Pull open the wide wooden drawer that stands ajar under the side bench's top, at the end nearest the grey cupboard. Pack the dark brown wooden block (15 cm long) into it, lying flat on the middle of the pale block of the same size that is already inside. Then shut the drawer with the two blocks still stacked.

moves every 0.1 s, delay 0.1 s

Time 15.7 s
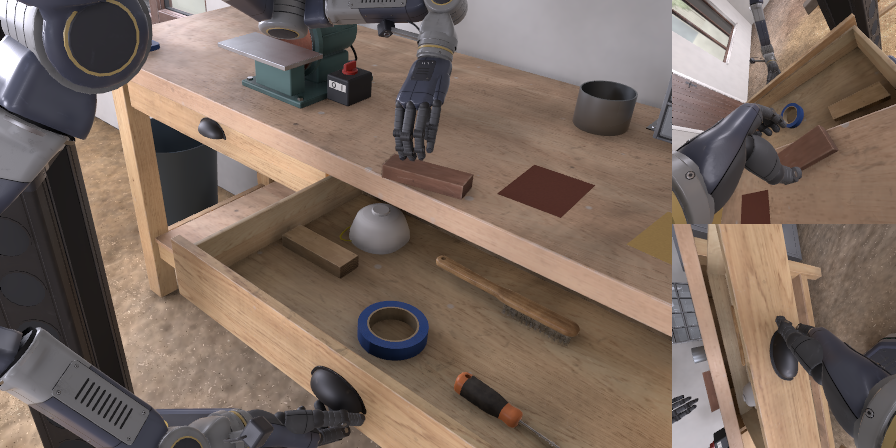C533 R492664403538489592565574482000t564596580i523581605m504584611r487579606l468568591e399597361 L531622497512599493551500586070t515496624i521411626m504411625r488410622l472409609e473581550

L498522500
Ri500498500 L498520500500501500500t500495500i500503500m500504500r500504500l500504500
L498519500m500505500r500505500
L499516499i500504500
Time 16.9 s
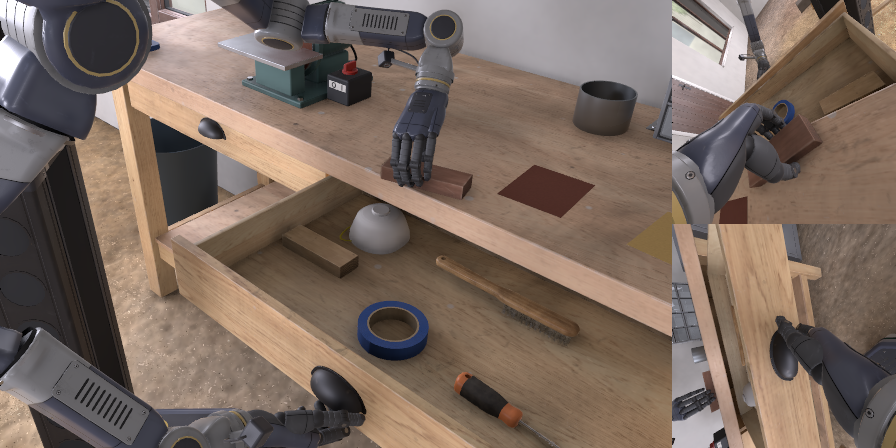C533 R492664403538489592565574482000t564596580i523580605m504584611r487579606l468568591e399597361 L531634497512599493553500585053t515489624i521420626m504422625r488421622l472422609e471584548

Li500505500m500505500r500505500l500506500
Li500506500m500499500r500505500l500506500
Li500506500m500498500r500505500l500506500
Li500503500r500505500l500505500
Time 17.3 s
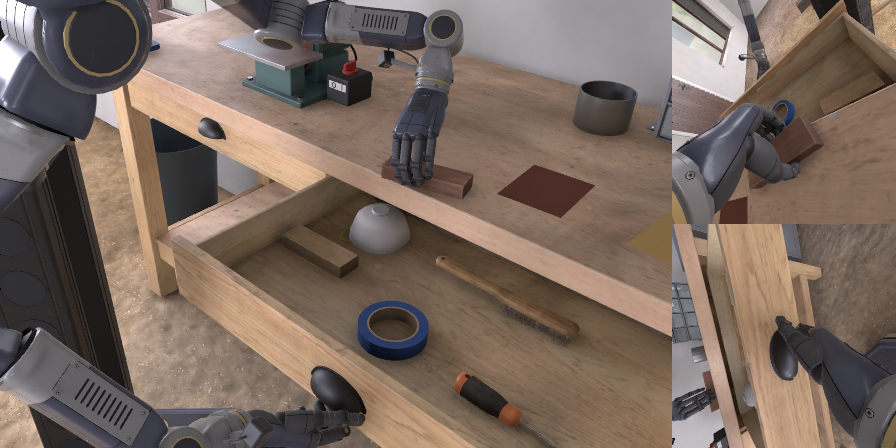C533 R492664403538489592565574482000t564596580i523580605m504584611r487579606l468568591e399597361 L531634497512599493553500585050t515490624i521426626m504423626r488427622l472430609e471584548

Lt501487499i500505499m500505499r500504500l500500501
Ri500497499 L499500500t502475497i500509498m500508499l500498500
Lt502467494i500514496m500510498r500504499
Lt501470494i500515496r500505499
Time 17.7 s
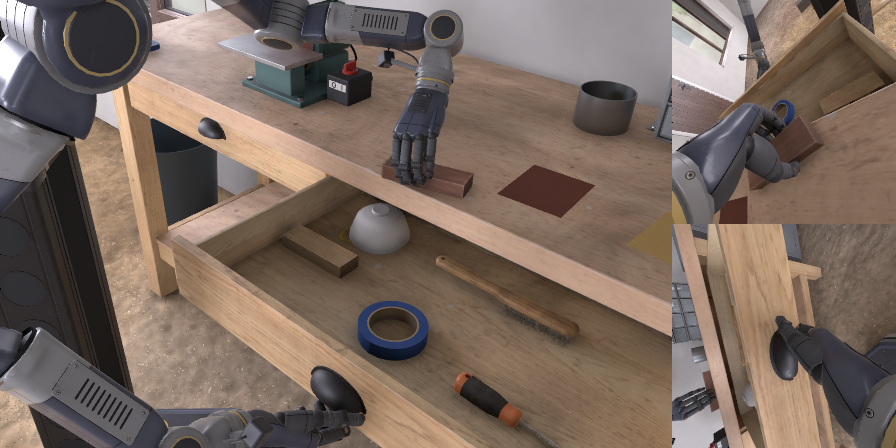C533 R492664403538489592565574482000t564596580i523580605m504584611r487579606l468568591e399597361 L531634497512599493553500585045t516486624i521427626m504427625r487428622l472429609e471584548

Lt501469493i499518496m500509498l500502500
hold
Lr501506498
hold
L499498500
Ri501498498 L499488500
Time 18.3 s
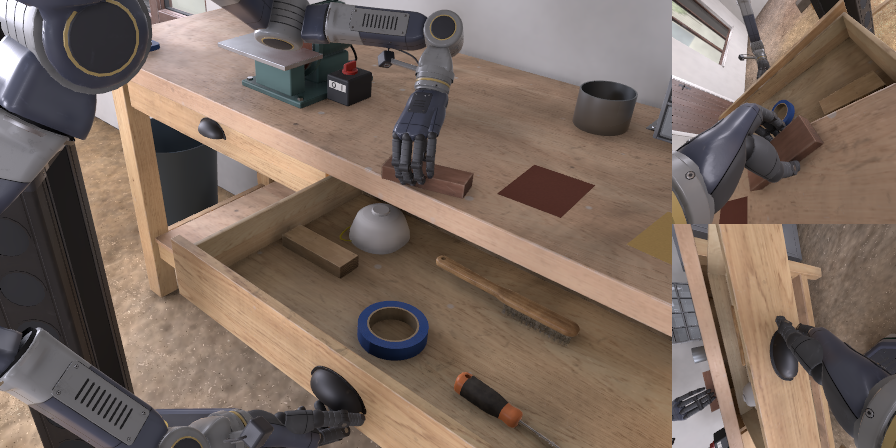C533 R492664403538489592565574482000t564596580i523580605m504584611r487579606l468568591e399597361 L531634497512599493553500585044t516486625i520427626m504428625r488429622l472432609e472584548

L497476500t500469493r500504499
L488471499500502500500
L476473499500503500500
Ri500498500 L463483499500505500500e478503511
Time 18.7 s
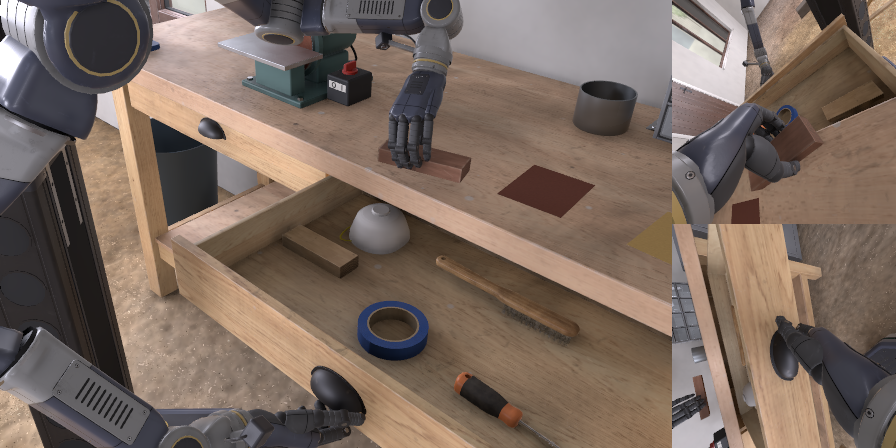C533 R492664403538489592565574482000t564596580i523580604m504584611r487579606l468568591e399597361 L526623497512599493555500584044t516486625i520427626m504428625r487429622l472432609e469582551

L453495498500507500500e470508510
L449502498500508500500e465512506
L449507498500508500500e463514503
L453516498500507500500e462515500
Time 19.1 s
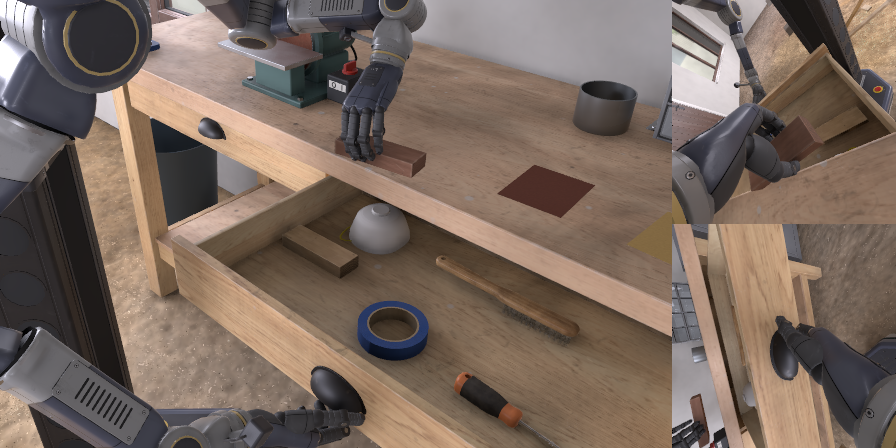C533 R492664403538489592565574482000t564596580i523581605m504584611r487579606l468568591e399597361 L502625497511599491565499576044t516486625i520427626m504428625r487429622l472432609e454587554

L459526499500506501500t499469493e463515496
L468536499500504501500e468513493
Ri501497500 L477543499500503500500e474512492
L486546499e481511491
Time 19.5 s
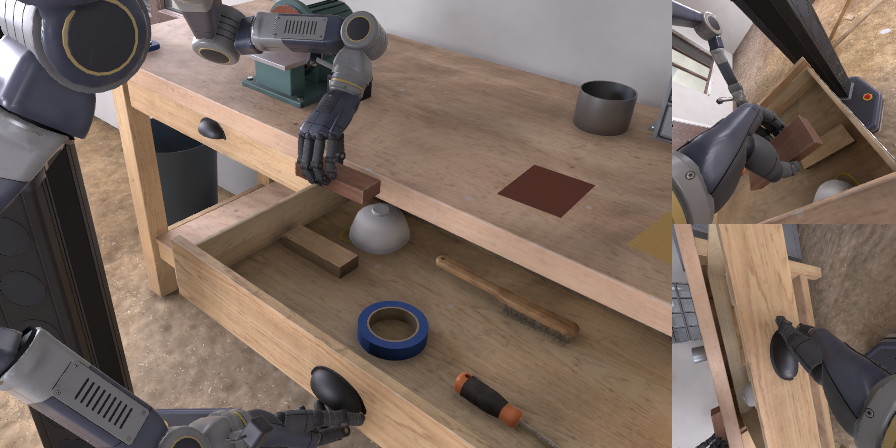C533 R492664403538489592565574482000t564596580i523581605m504584611r487579606l468568591e399597361 L490639496511599491569499572044t515486625i520427626m504427625r487428622l472432609e439593552

L492544499e489509491
L494536500
L496525500
Ri500497499 L497512500
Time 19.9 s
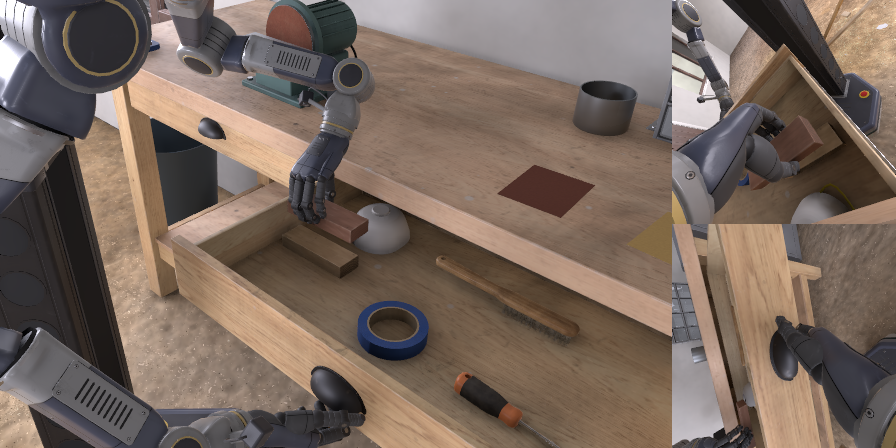C533 R492664403538489592565574482000t564596580i523580605m504584611r487579606l468568591e399597361 L488657496510599491569500572044t515486625i520427626m504427626r487428622l472432609e436597548

L498503500
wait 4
Ri501497498
L500498499
hold
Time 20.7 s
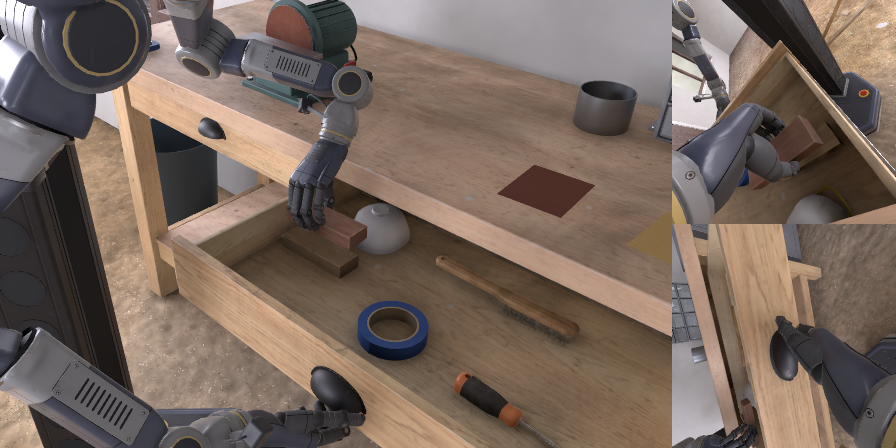C533 R492664403538489592565574482000t564596580i523580605m504584611r487579606l468568591e399597361 L487657496510599491569500572044t515486625i520427626m504427626r487428622l472432609e435597548

L499499500
Lt499469493m501509497
Ri500498500
L497505501500501500500
L494514503499503500500
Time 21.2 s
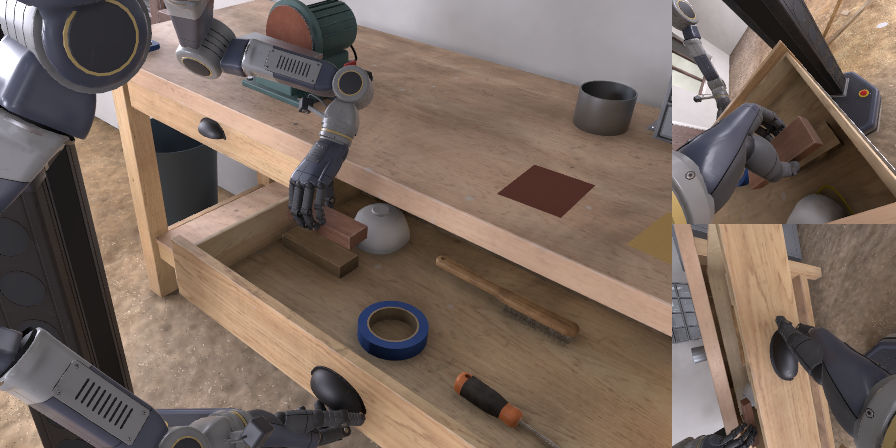C533 R492664403538489592565574482000t564596580i523580605m504584611r487579606l468568591e399597361 L488657496510599491569500572044t514486624i520427626m504427625r487428622l472432609e435597548

L492518504499504500500
L493517504500503500500
L494514503500502500500
L496511502
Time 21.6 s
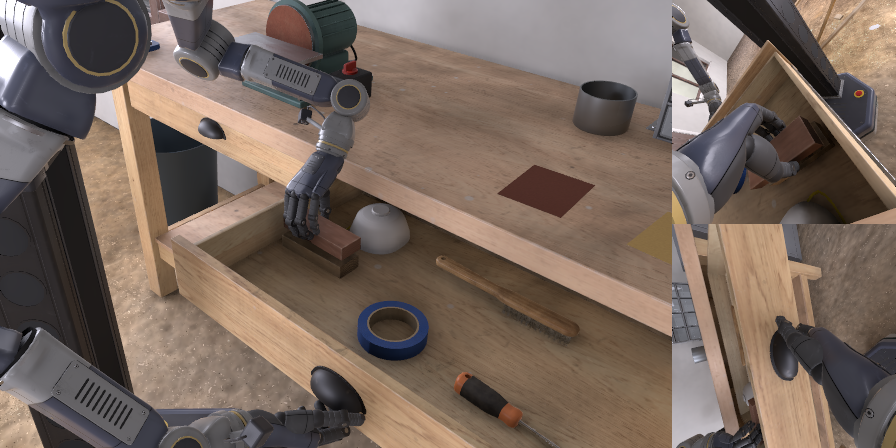C533 R492664403538489592565574482000t564596580i523581605m504584611r487579606l468568591e399597361 L485665498509599490573500569044t514486624i520427626m504427625r487428622l472432609e435598547

L497507501t499484498i500509499m500505499r500502500
Lt501500500i500501500m500501500r500501500
L498500500t500501500i500499500m500499500r500499500l500498500
Ri501497499 Lt500502500i500497500m500497500r500497500l500497500
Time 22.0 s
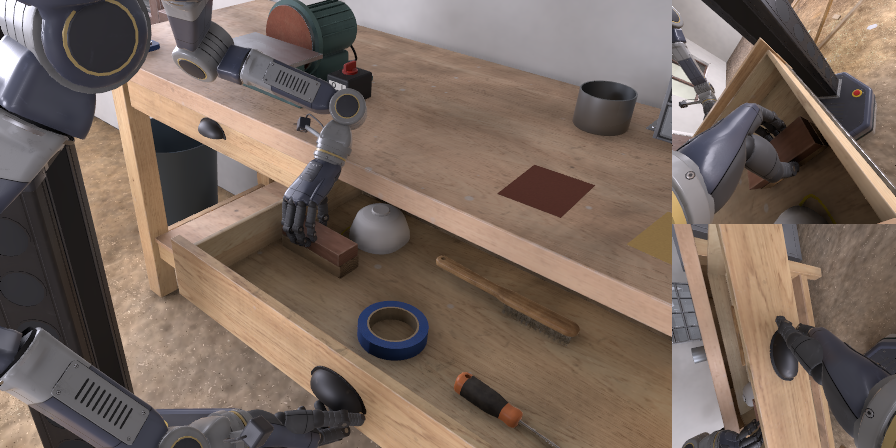C533 R492664403538489592565574482000t564596580i523581605m504584611r487579606l468568591e399597361 L484667498509599489573501568047t514489625i520427626m504427626r487428622l472432609e434598547

Lt500502500i500496500m500496500r500495500l500495500
Lt500505500i500491500m500491500r500490500l500488500
Lt501505500i500491500m500491500r500490500l500484500
Lt501501500
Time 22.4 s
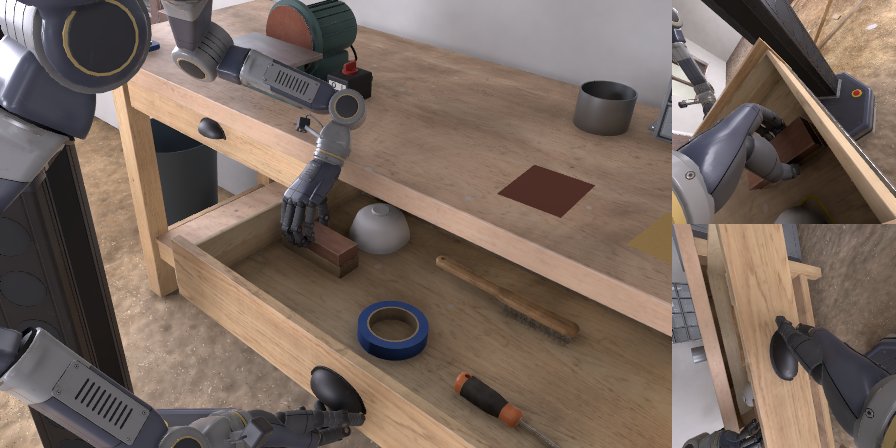C533 R492664403538489592565574482000t564596580i523580605m504584611r487579606l468568591e399597361 L484668499509599489573500568058t514492625i520419626m504420626r487420622l472422609e434598547

hold
Lt500498500
hold
Lt500499500
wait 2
L499488500
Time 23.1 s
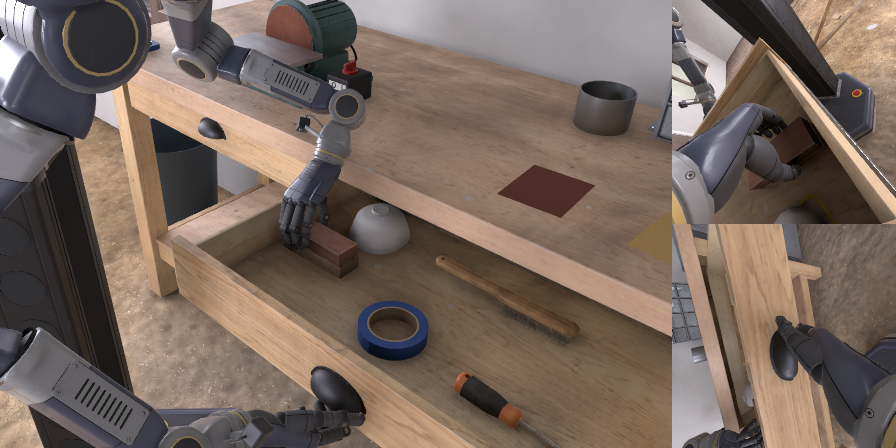C533 R492664403538489592565574482000t564596580i523580605m504584611r487579606l468568591e399597361 L484668499509599489573501568061t515492625i520415626m504416626r487415622l472413609e434598547

Ri500498499 L499475500
L499466500
L499462500
L499456499
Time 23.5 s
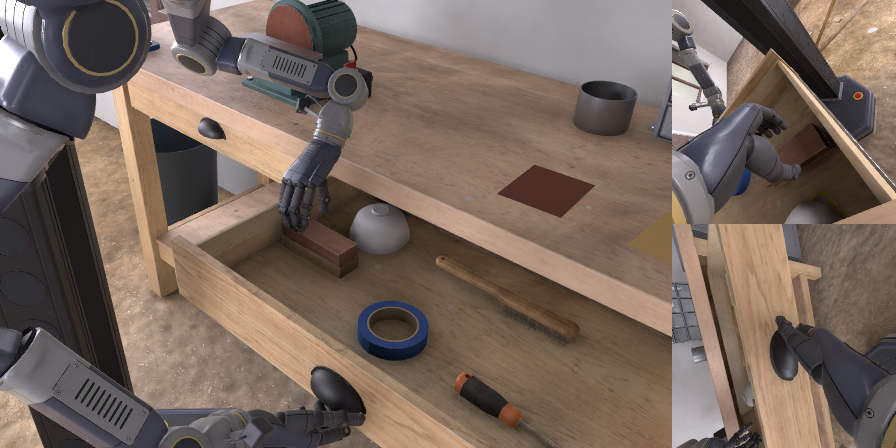C533 R492664403538489592565574482000t564596580i523581605m504584611r487579606l468568591e399597361 L484651499510599489573500568061t515492625i520415626m504416626r487415622l472413609e433595550

L499453499
L499458499e506488512
Ri501498500 L499468500e509481517
L499482500e507485512
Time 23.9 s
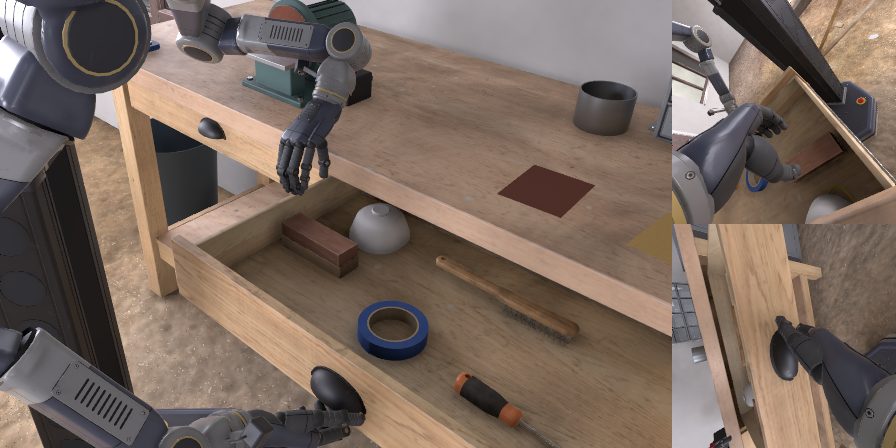C533 R492664403538489592565574482000t564596580i523581605m504584611r487579606l468568591e399597361 L484635499510599490573500568061t515492625i520415626m504416626r487415622l472413609e436589556

Le502495504
Ri500497499
hold
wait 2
R511499510 Lt500509500i501491500m500490500r500490500l500492498
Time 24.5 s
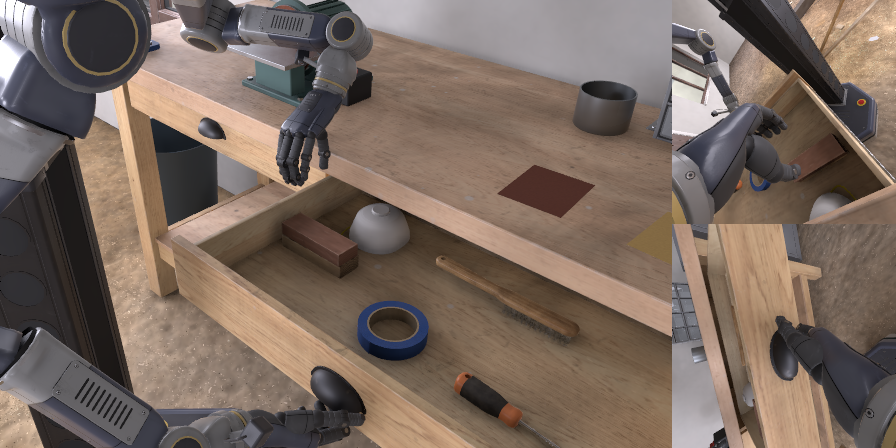C533 R492664404539489592565574481000t564596580i523580605m504584611r487579606l468568591e399597361 L484635499509599489573500568062t515492625i520415626m504415626r487415622l472412609e436588557

R523499523 Lt500517499i501482499m500482499r500483500l500486495
R530498533i501500500 Lt500519499i500484499m500480500r500481500l500485494
R538496543i500502501m501505503 Li500491499
R542496548m501507504 Li500495499m500495500
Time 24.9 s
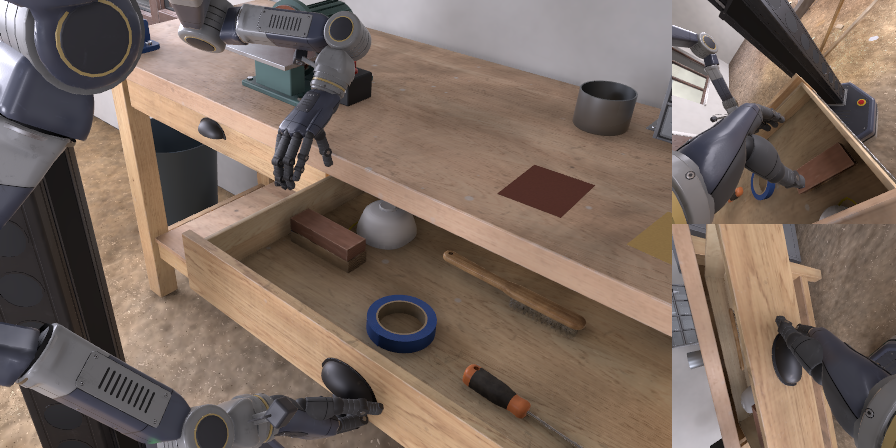C533 R502664413541492591563574479000t564596580i524579604m504580609r487579606l468568591e405602364 L483634498510599490573500568096t515511623i521397625m504395626r487395622l472398604e436588557

R542496548e533521513
R540496546m502507504
R539497544m502507503 L500500500
R538497542m502508503 L499500499
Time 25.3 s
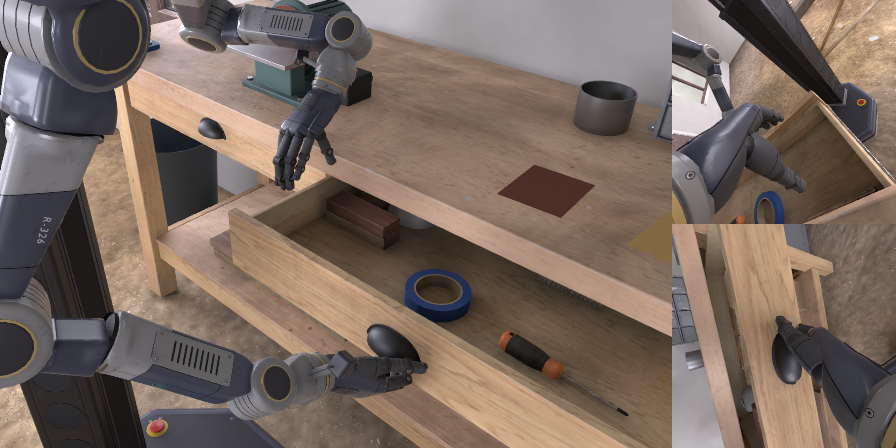C533 R519664430540491591564574479000t564596580i523580605m505581610r487579606l468568591e418610370 L484634499510599489573500568096t515512623i521396625m504394626r487394622l472397603e436588557

R538496542
R539496543m502509504
R539496544 L501500501
R539496543m502509504
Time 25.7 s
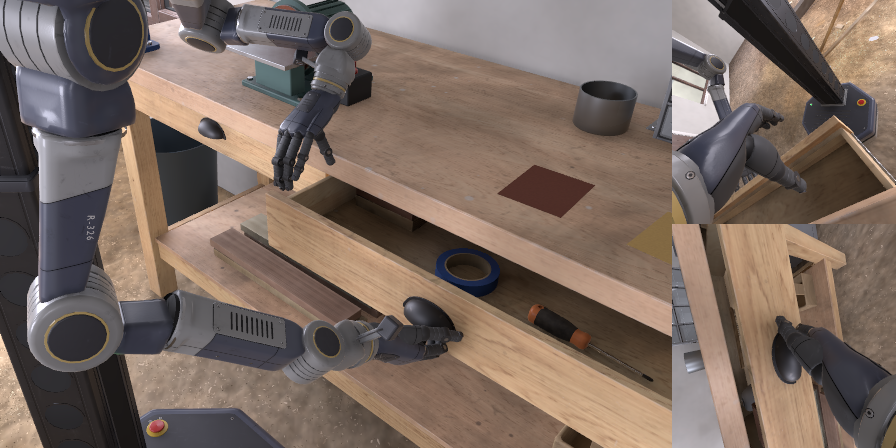C533 R536664449540491591564574480000t564596580i523580605m505582611r487579606l468568591e430615385 L484634498510599489573500568096t515512623i521396625m504394626r487394622l472397603e436588557

R538497543m501509503
R538497543
R538497542m501510504
R534496538
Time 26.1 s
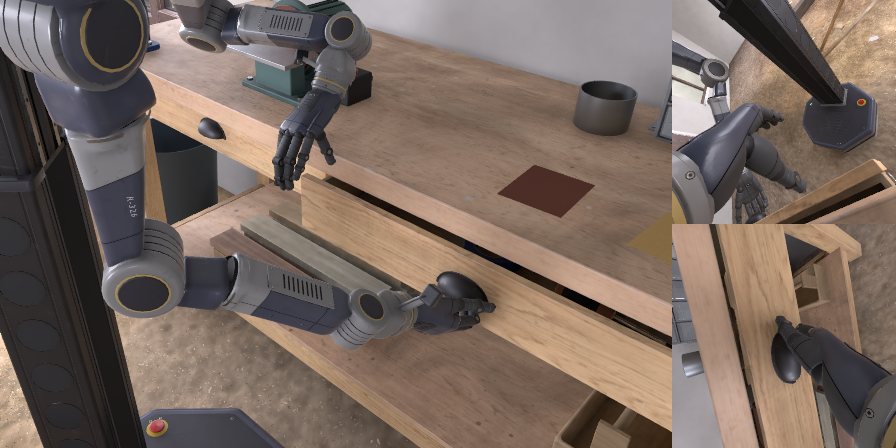C533 R551664465540491591564574480000t564596580i523580605m505583611r487579606l468568591e444615407 L484634499510599489573500568096t515512623i521396625m504394626r487394622l472397603e436588557

R529496532
R522496524m500510503
R516496518
R513497515
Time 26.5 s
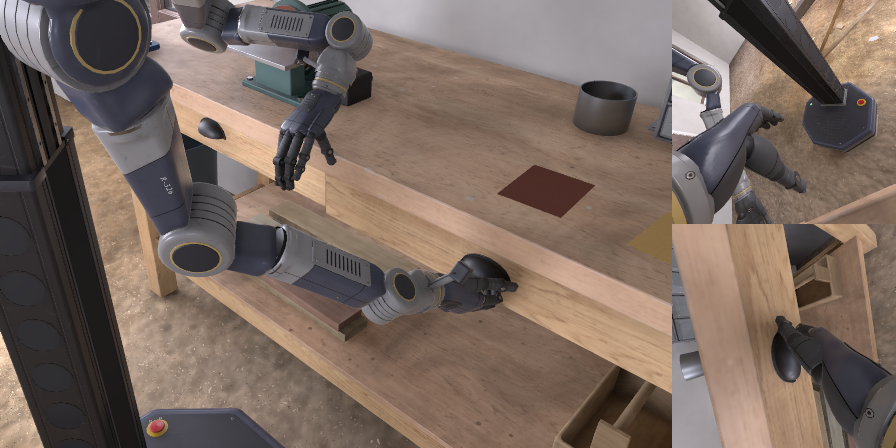C533 R559664473540490591564574480000t564596580i523580605m505584611r487579606l468568591e456610417 L484635499509599489573500568096t515512623i521396625m504394626r487394622l472397603e436588557

R512497514
R508497510
hold
R503496505
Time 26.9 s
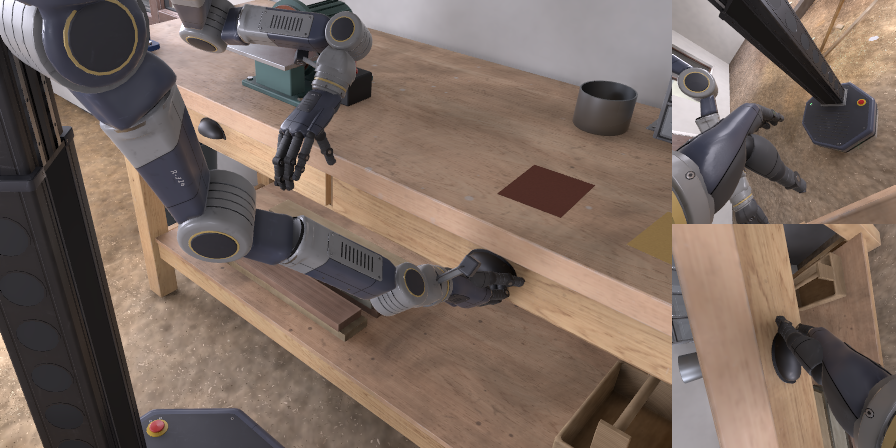C533 R561664475540491591564574479000t564596580i523580605m505583610r487579606l468568591e460608419 L484634499510599489573500568096t515512623i521396625m504394626r487394622l472397603e436588557

Rm500511503
L500500500
Rm500512504
Rm500512504
L501501500
Rm500513504
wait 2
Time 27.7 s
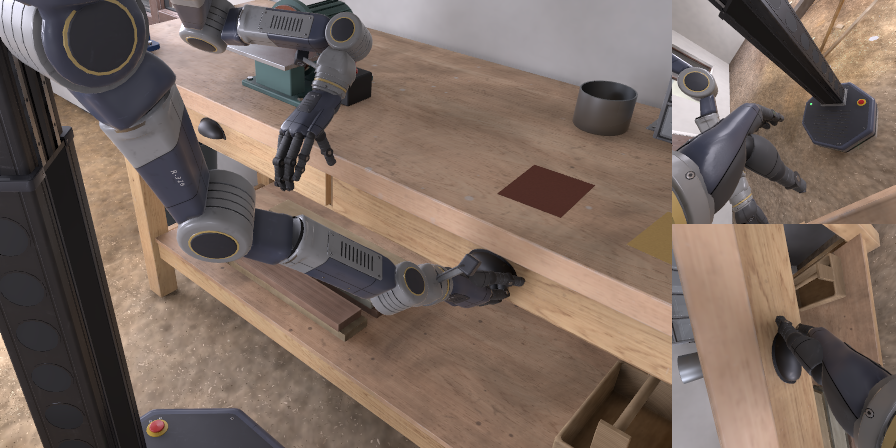C533 R561664475540491591564574479000t564596580i523580605m505583610r487579606l468568591e460608419 L484635498510599489573500568096t515512623i521396625m504394626r487394622l472397603e436588557

R499500501
R495505496m500514504
R493512494
R491515492m500505501
R483510483m500498500
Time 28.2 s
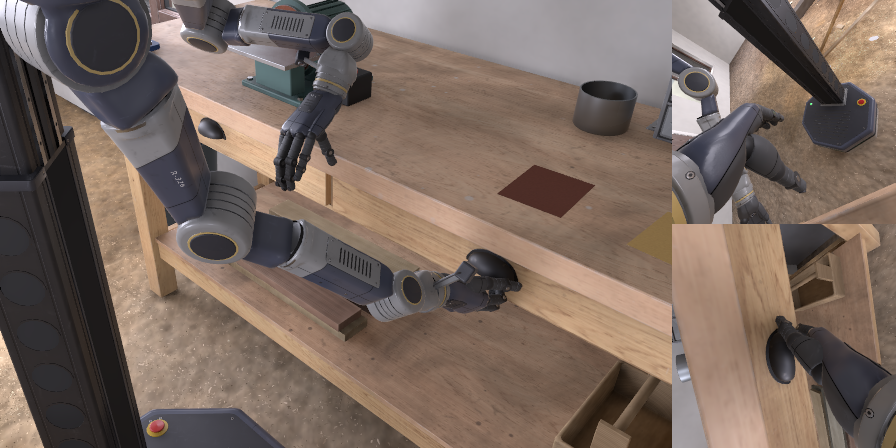C533 R559668474539490591565574480000t564596580i523580605m505596614r487579606l468568591e461608418 L484635499509599489573501568096t515512623i521396625m504394626r487394622l472397603e436588557

R473504473m500491498 L498499499
R468501468m500490497
R468500467m500492497
R474500472
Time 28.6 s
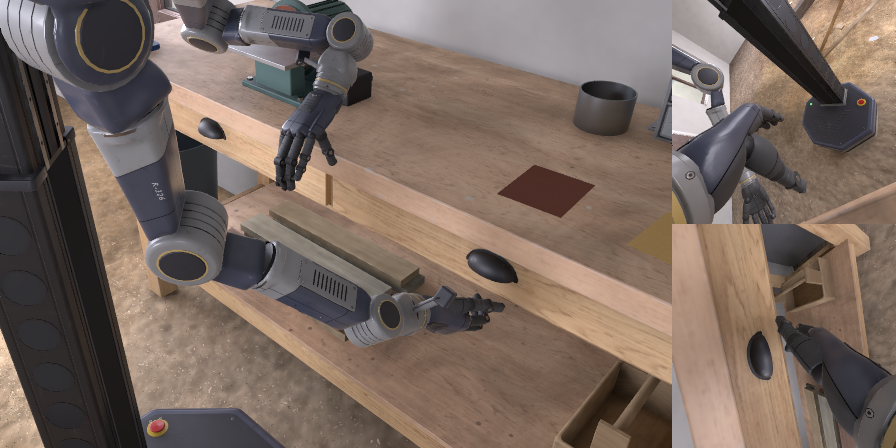C533 R548670462539490591565574480000t564596580i523580605m505587612r487579606l468568591e444615408 L484635499509599489573500568096t515512623i521396625m504394626r487394622l472397603e436588557

R481500479
R489499488
hold
hold
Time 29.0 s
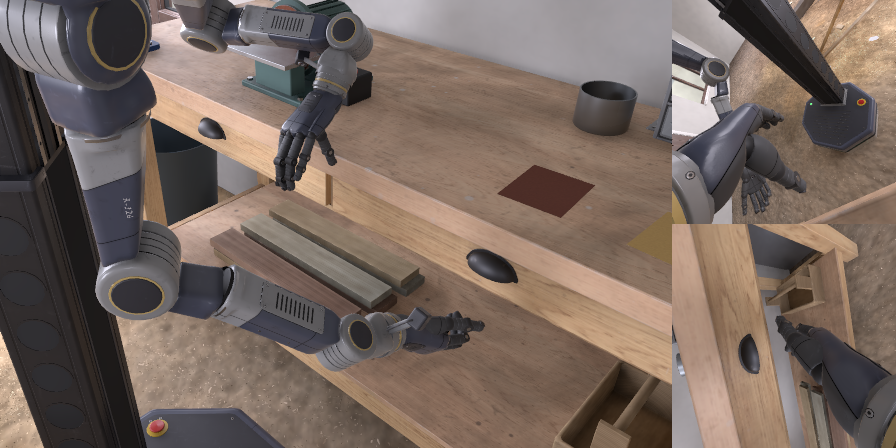C533 R541670454539490591565574481000t564596580i523580605m505584611r487579606l468568591e438616401 L484635499509599489573501568096t515512623i521396625m504394626r487394622l472397603e436588557

hold
hold
hold
hold
